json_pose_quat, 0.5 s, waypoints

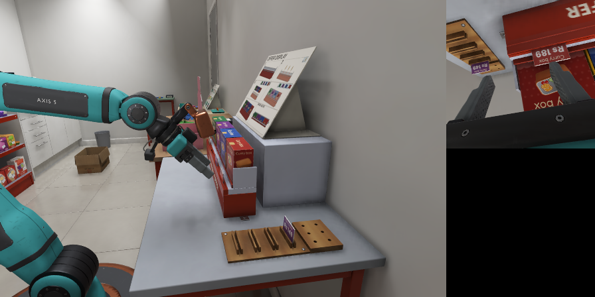R 468 85 152, 68 16 -72, -22 98 1, 76. Camera 563 -544 399, -8 95 -29, 100 7 -2
{"arm": {"position": [0.468, 0.085, 0.152], "rotation": [0.371, -0.103, 0.922, 0.044], "gripper": 0.076}}

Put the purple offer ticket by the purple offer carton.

{"arm": {"position": [0.533, -0.001, 0.128], "rotation": [0.359, -0.100, 0.927, 0.040], "gripper": 0.079}}
